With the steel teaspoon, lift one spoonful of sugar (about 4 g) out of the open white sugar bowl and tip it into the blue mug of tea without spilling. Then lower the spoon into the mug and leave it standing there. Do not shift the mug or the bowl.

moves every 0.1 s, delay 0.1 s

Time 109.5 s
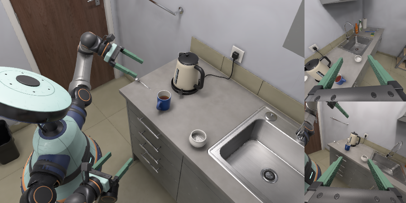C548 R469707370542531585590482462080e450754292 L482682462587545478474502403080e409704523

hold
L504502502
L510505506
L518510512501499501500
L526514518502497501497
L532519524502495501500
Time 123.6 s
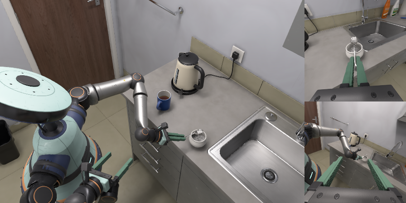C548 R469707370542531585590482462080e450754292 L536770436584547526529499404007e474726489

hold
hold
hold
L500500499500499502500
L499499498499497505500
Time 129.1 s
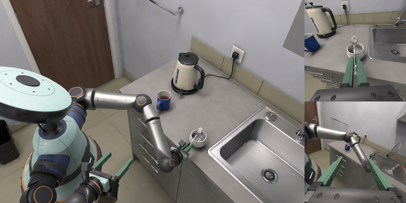C548 R469707370542531585590481462080e450754292 L542769427551547572582500442007e485716445

L487492520498498501500e500481519
L483489526498497502500e498476524
L479489531498497502500e496477530
L479489534498497502500e494476530
L478489536498496502500e491476532
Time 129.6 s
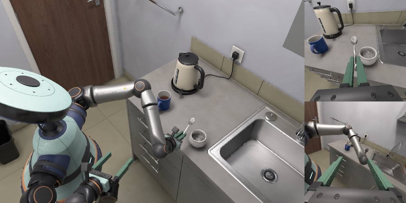C548 R469707370542531585590482462080e450754292 L533765440548550572583499445007e484706456

L476491537498495502500e490483534
L476494536497495502500
L477496537497495502500
L478497537498494502500
L478498536499493502500
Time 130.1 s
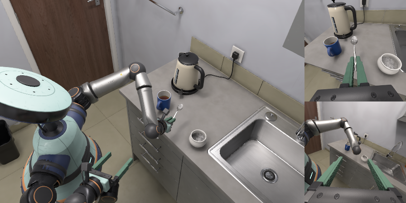C548 R469707370542531585591482462080e450754292 L520761460540556573588499452007e477698475

L479499535499492501500
L480500535499492500500
L481500533499491500500
L484500528499492501500e486499520
L488500523499493501500
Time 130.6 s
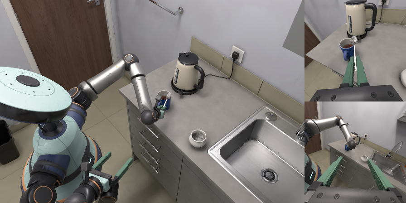C548 R469707370542531585591482462080e450754292 L508761479527558576594500467007e467698494

L491501517500495500500
L494501511500497500500
L497500506500498500500
hold
hold
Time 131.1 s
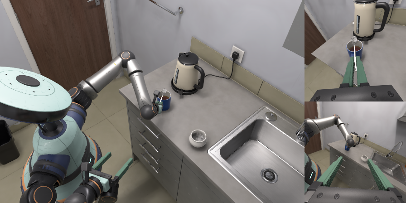C548 R469707370542531585590482462080e450754292 L505761485523559578596500472007e464698498

hold
hold
hold
L500499500497500500500
L500498501494500500500
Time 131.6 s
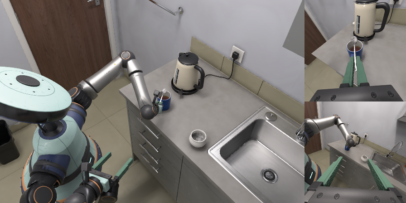C548 R469707370542531585590482462080e450754292 L505761485523559577596500472007e464698498

L499497501490500499500
L499497501486500499500
L500495503481500499500
L500494504478499498500
L500493504477497496500
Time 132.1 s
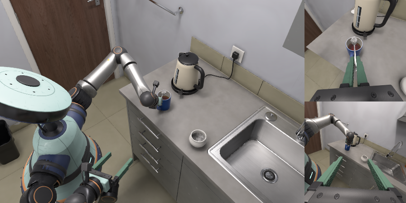C548 R469707370542531585590482462080e450754292 L505759486524577559596490474007e454699507

L501492504477496495500
L502492505477495494500
L502492507476494494500
L502492508477493495500
L502493509477492496500
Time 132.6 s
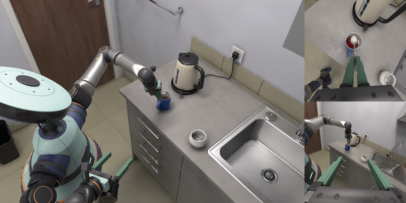C548 R469707370542531585591482462080e450754292 L506754489530593522595471491007e435708520

L503493510477492497500
L504493512477491497500
L504494512478489498500
L504495512478489499500
L504496512478488500500
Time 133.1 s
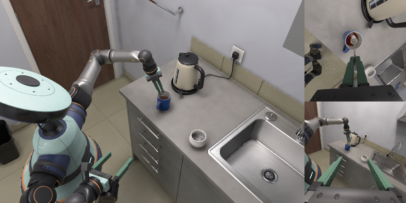C548 R469707370542531585591482462080e450754292 L508750495536593487592468522007e423717524

L504497512479488501500
L504498512480488501500
L503500511482489501500
L502507509488492501500
L503514507492495501500
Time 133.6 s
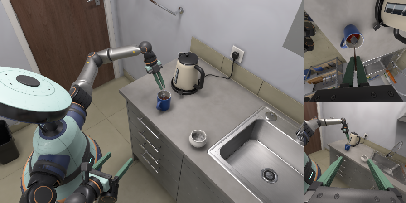C548 R469707370542531585590482462080e450754292 L510749501541583461584482551007e418721524

L504522505496498501500
L504527504e499505499
L502524503
L501517502
L500513500
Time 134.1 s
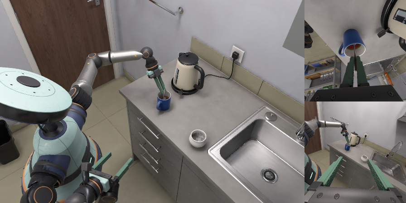C548 R469707370542531585590481462080e450754292 L511761504541581458583486554007e416723524

L499511500
L500506500
hold
hold
L500500500500500500500
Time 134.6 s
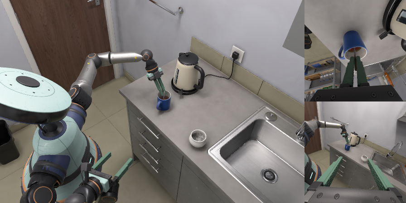C548 R469707369542531585590481462080e450754292 L511764504541581458583485554007e416723524

hold
hold
hold
L500501500500500500512
hold
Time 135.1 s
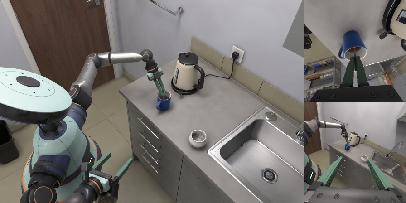C548 R469707370542531585590482462080e450754292 L511764504541581458583485554009e416723524

hold
hold
L500499500
L499494502
L497488504500500501500
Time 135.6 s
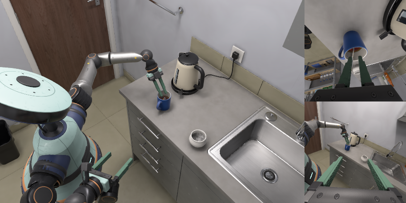C548 R469707370542531585590482462080e450754292 L511764504541581458583485554019e416723524

L495482505
L495476505500500500503
L493470507
L492465509500500500540
L492462510500499500540
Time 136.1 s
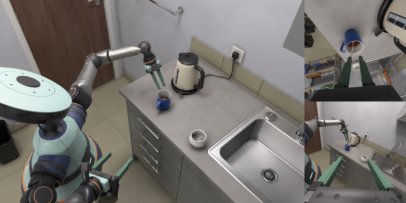C548 R469707370542531585590482462080e450754292 L508751507541581458583486554026e416723524

L492464510500500501540
L493472507500500501540
L496481505
L498490503
hold
